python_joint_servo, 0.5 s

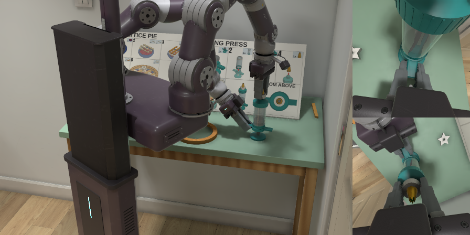R joints -3 19 36 88 0 37 -96, 453 -165 981, -1 1 -100, 99 15 -1, 32. L joints -29 55 27 91 -45 -36 8, 435 -126 842, 25 -62 -74, -93 -38 0, 17. Torso joints 767. Base. Camera -810 -999 1679, 62 63 -47, 70 -71 -2
right.servo_j([-0.061, 0.336, 0.635, 1.528, 0.008, 0.649, -1.668])
right.gripper.move(0.032)
left.servo_j([-0.507, 0.954, 0.467, 1.586, -0.785, -0.634, 0.137])
left.gripper.move(0.017)
torso.move(0.767)
base.move(0.000, 0.000, 0.000)

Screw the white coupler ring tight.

right.servo_j([-0.059, 0.338, 0.630, 1.534, 0.012, 0.648, -0.545])
right.gripper.move(0.026)
left.servo_j([-0.505, 0.952, 0.469, 1.588, -0.781, -0.639, 0.133])
left.gripper.move(0.000)
